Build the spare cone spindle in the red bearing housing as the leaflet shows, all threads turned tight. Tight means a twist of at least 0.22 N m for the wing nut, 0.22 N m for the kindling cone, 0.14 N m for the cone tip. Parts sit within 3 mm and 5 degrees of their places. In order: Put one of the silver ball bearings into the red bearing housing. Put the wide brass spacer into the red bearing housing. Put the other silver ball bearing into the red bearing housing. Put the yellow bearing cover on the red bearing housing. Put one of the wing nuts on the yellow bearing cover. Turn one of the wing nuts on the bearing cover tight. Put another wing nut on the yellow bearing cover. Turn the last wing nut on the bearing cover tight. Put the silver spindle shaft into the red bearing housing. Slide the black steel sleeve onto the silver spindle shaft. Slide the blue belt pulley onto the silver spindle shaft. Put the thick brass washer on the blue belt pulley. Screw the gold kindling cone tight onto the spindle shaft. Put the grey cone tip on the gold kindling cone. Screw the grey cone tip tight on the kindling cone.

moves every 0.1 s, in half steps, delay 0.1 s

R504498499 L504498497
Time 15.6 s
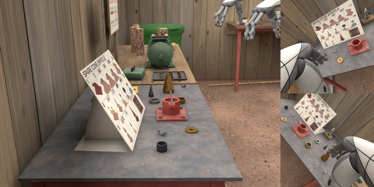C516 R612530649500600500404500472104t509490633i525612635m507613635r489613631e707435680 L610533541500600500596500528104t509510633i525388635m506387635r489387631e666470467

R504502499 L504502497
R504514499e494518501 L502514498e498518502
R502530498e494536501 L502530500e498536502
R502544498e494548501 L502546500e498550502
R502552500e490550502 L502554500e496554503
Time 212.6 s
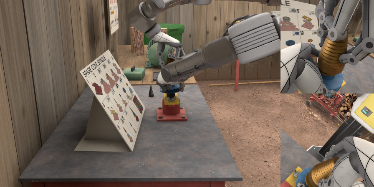C516 R531563566505600503599495509040t514522634i526578635m506578636r489547561e569492610 L533584565526570567591504460043t512487633i526405635m507451567r489453560e571522445

R504486501502500500500t500549479 Lt492451484
Rt500549479 Lt492451484
R504494499t500549479 Lt492451484
R504500501t500549479 Lt492451484
R504504501t500549479 Lt493451484
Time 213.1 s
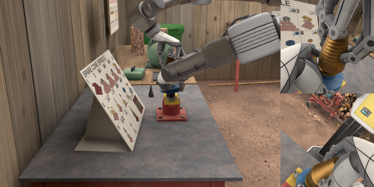C516 R531563566505600503599495509040t514522634i526578635m506578636r489547561e569492610 L533584565526570567591504460043t512487633i526405635m507451567r489453560e571522445

R504504501t500549479 Lt492451484
R504508501t500549479 Lt493451484
R502512502t500549479 Lt493451484
R502492502t500549479 L504498501500500500500t493451484
Rt500549479m500473488 Lt492451484
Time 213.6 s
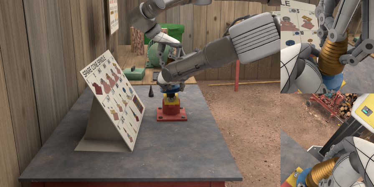C516 R532563566504600503599495509040t514522634i526578635m506578636r489547561e569493610 L533584565526570567591504460042t513486633i526404635m507451567r489453560e571522445

Rt500549479 Lt492451484
Rt500549479 Lt492451484
Rt500549479m499474488 Lt492451484
Rt500549479 Lt492451484
Rt500549479 Lt492451484
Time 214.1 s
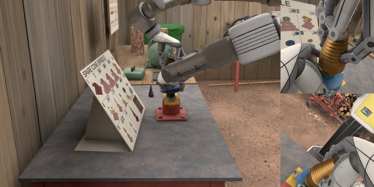C516 R532563566505600503599495509040t514522634i526578635m508578636r489547561e569493610 L533584565526570567591504460042t513486633i526404635m507451567r489453560e571522445

R504490499498500500500t500549479 Lt492451484
R504486499t500549479 Lt492451484
R502486502t500549479 Lt492451484
R499486506t500549479 Lt492451484
R499494506t500549479 Lt492451484
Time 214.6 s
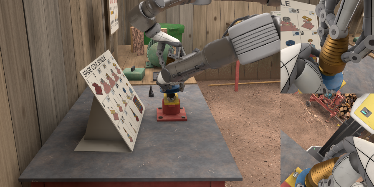C516 R532563566505600503599495509040t514522634i526578635m509578636r489547561e569492610 L533584565526570567591504460042t513486633i526404635m507451567r489453560e571522445

R501500504t500549479 Lt492451484
R504504499t500549479 Lt492451484
R504504499t500549479 Lt492451484
R504508499t500549479 Lt493451484
R502512502t500549479 L505498503t493451484
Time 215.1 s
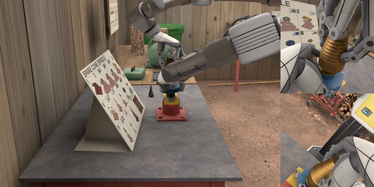C516 R531563566504600502599495509040t514522634i526578635m509579635r489547561e569493610 L533584565526570567591504460042t513486633i526404635m507451567r489453560e571522445

R502492502t500549479 L504498501500500500500t492452484
R502490502t501549479 Lt492452484
Rt501549479 Lt493451484
Rt501549479 Lt493451484
Rt501549479 Lt493451484
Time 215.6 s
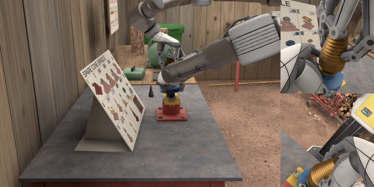C516 R531563566505600502599495509040t514522634i526578635m509579635r489547561e569493611 L533584565526570567591505460042t513486633i526404635m507451567r489453560e571522445

Rt501549479 Lt492451484
Rt501549479 Lt493451484
R502488502500500502500t501549479 Lt492451484
R502486500t501549479 Lt493451484
R502486498t501549479 Lt493451484
R502488498t501549479 Lt493451484
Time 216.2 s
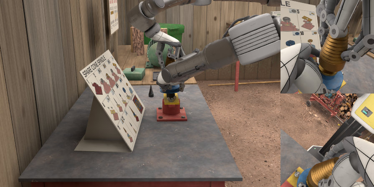C516 R531563566504600503599496509040t514522634i526578635m509578635r489547561e569493611 L533584565526570567591505460042t513486633i526404635m507451567r489453560e571522445

R502494498t501549479 Lt493451484
R502500500t502549479 Lt492451484
R502504500t502549479 Lt493451484
R502504502t502549479 Lt492451484
R504508501t502549479 Lt493452484
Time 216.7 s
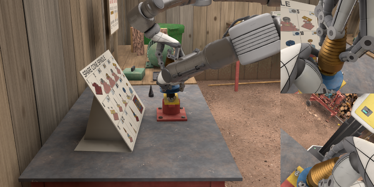C516 R531564566504600503600496509040t514522634i526578635m509578635r489547561e569494610 L533584565526570567591505460042t513486633i526404635m507451567r489453560e571522445

R504508501t502550479 Lt493451484
R504500499t502550479m497474489 Lt492451484
Rt502550478i497476492m497475489 Lt492451484
Rt502550478 Lt492451484
Rt502550478 Lt492451484
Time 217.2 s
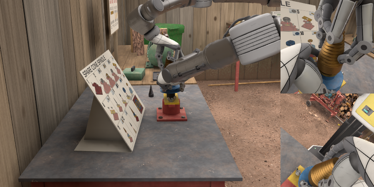C516 R530565566504600503599495509040t514521634i527577635m508578635r489547561e569495610 L533584565526570567591505460043t513487633i526404635m507451567r489453560e571522445

Rt502548480i496477493m498475490 Lt492451484
Rt501545483i496479494m498477491e498518498 Lt492451484
Rt501543484i496480494m498478491e499536506 Lt492451484
Rt500541485m498479492e501554506 Lt492451484
Rt500540486i497481495m498480492e503556506 Lt492451484i495558482
R506498499498530502500t500539486 Lt492451484i495557483
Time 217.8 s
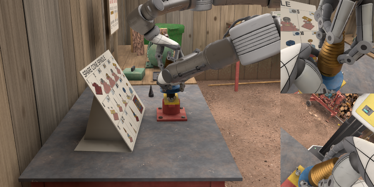C516 R530565566504600503599495509040t514521634i526577635m508578635r489547561e569503612 L533584565526570567591505460043t513487633i526404635m507451567r489453560e571522445

R506498501499574504500t500539487i498482495 Lt492451484
R507498503499606504500t500539487m499481493 Lt492451484i494556483
R507498503499618504500t500539487e532510608 Lt492451484i493555484
R507498503499620504500t500539487e544504619 Lt492451484
R507498503501620504500t500539487i497484496m499482494e554494621 Lt492451484i494557482
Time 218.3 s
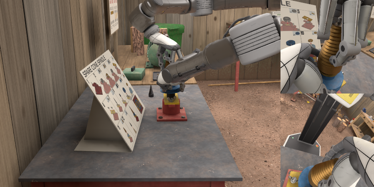C516 R531565566503600501586498448040t514520634i526576635m507577635r489547561e573506628 L533584565526570567591505460042t513487633i527405635m507451567r489453560e571522445

R507498503501620504500t500539487e559482614 Lt492451484i494556483
R509498505503620506500t500539487 Lt492451484
R507498505503612504500t500539487e551460577 Lt492451484i493555484
R507498503500600502500t500538487 Lt492451484i495556483
R506500501500590502500t500538488 Lt492451484
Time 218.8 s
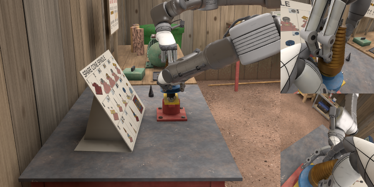C516 R531565566501600501490501400040t514521634i526577635m507578635r489547561e588498657 L533585565526570567591505460042t513487633i529405635m507451567r489453560e571523445

R508500501500590502500t500538488e523512529 Lt492451484i492554484
R508500501500592500500t500538488e515542518 Lt492451484i493555484e501508504
R506500499500598500500t500537488m499481493e502558502 Lt492451484i493555484
R506500499502608502500t500537488i498482495 Lt492451484
R506500497502616502500t500536488 Lt492451484
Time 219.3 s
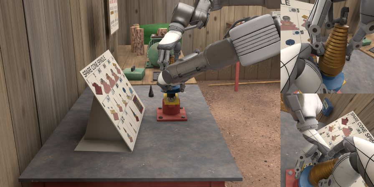C516 R531565566501600500427501432040t514522634i526578635m507578635r489547561e592503661 L533585565526570567591504460042t513487633i531405635m507451567r489453560e571523445

R506498497500620500500t500536488m500480492e455548434 Lt493451484i492556483
R506498497500620500500t500536488e446536418 Lt492451484
R506498497502618500500t499536488e441526402 Lt493451484i493557482
R506498497504618497500t499535488i497481495e438488395 Lt493451484
R505498495504618497500t499535488e440444392 Lt492451484
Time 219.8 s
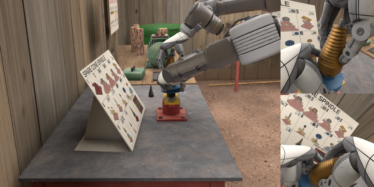C516 R531565567500600498404501528040t514523634i527578635m508579636r489547561e582514646 L533584565526570567591505459043t512487633i527405635m507451567r489453560e571523445

R506498497504618497500t500535488e446414391 Lt493451484
R506498497504618497500t500535488e458402391 Lt493451484e501508504
R506498497502598500500t500535488e471418408 Lt493451484
R506496499502556500500t500535488e487450447 Lt493451484
Rt500535488 Lt493451484
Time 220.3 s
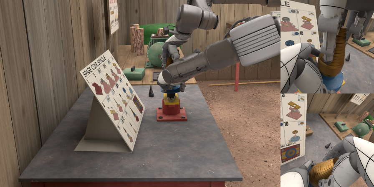C516 R531566566500600499471501596040t514523634i526578635m508579635r489547561e571496622 L533584565526570567591505459043t513487633i527405635m507451567r489453560e571523445

Rt500535488 Lt493451484
Rt500535488 Lt493451484
Rt499520496i498489498m499489497 Lt493451484
R504482499t500502500i500499500m500499500e501476496 Lt493451484
R504472499500492498500t500499500i500501500m500501500 Lt493451484
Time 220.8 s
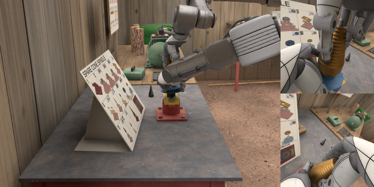C516 R531566566500600500479500598041t514522634i526579636m508579635r489547561e571492619 L533584565526570567591505459043t512487633i527405635m507451567r489453560e571523445

R504476499500480500500 Lt493451484
R504492501500456500500t500497500i500501500m500502500 Lt492451484
R500500502500422500500i500501500m500502500 Lt492451484
R500500502500396500500t500498500i500501500m500501500e526484573 Lt492451484
R502498502500384500500i500501500m500499500 Lt492451484
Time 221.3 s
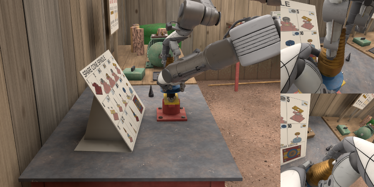C516 R532562566500600499451501587044t514521634i527581636m508581635r489547561e573488625 L533584565526570567591505459043t513487633i527405635m507451567r489453560e571523445

R504498501500384500500t500499500m500499500r500499501 Lt492451484
R502500502498382500500i500499500r500499503e548500595 Lt492451484
R502500502498382500500r500499503 Lt492451484
R502500502498382500500e554492584 Lt492451484
R502500502498382500500m499498500 Lt492451484
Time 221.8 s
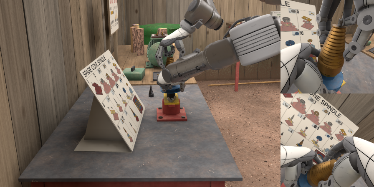C516 R532562566501600501400501504045t514520634i527581636m508581636r489545563e583485647 L533584565526570567591505459043t512487633i526405635m507451567r489453560e571523445

R502498502498382498500 Lt492451484
R502498500496394499500m500497499e519444505 Lt492451484
R502496500496420501500 Lt492451484
R500496500496442501500 Lt492451484
R500496502498450500500 Lt492451484
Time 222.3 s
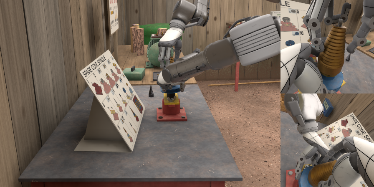C516 R532562566500600501441501419045t514520634i527580636m508581635r489545564e590472652 L533584565526570567591505459043t513487633i526405635m507451567r489453560e571523445

R498498500500452500500m500497500e484472464 Lt492451484
R500498498502442500500 Lt492451484
R504500497502428500500 Lt492451484
R506500501500416498500m500501500e472604503 Lt492451484i495557483
R506498501500404498500 Lt492451484i495558482
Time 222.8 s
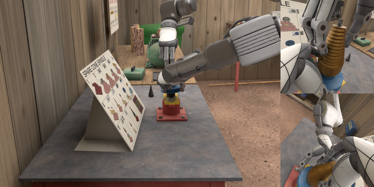C516 R531562566499600501490501401043t513520634i527580636m508578635r489545564e586481650 L533584565526570567591505459043t512487633i526405635m507451567r489453560e571523445

R504498499500392498500m500502500e450578441 Lt492451484
R504500497502384498500t500501500i499499500r500499503 Lt493451484
R502500498502382498500r500499505e444542394 Lt493451484
R502500500502382500500t500502500m499500500r500499505 Lt493451484
R502498500502384500500r500499504e458522389 Lt493451484
